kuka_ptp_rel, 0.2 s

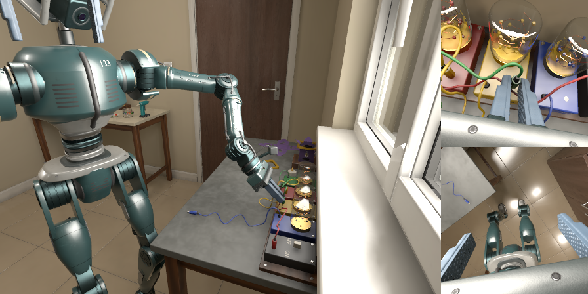R joints 152 22 -122 84 -35 98 -132, 399 -118 543, 0 0 -100, 0 -100 0, 110. L joints 79 50 -115 90 25 -52 101, 587 350 80, 66 27 -70, 39 -92 0, 11. Torso joints 445. Base. Camera 897 -258 508, -64 68 -36, 73 68 -1

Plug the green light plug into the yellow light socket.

L: PTP_REL {A1 -0.72, A2 -0.32, A3 0.10, A4 -0.58, A5 -0.57, A6 0.28, A7 0.47}
L: GRIP(0.3)
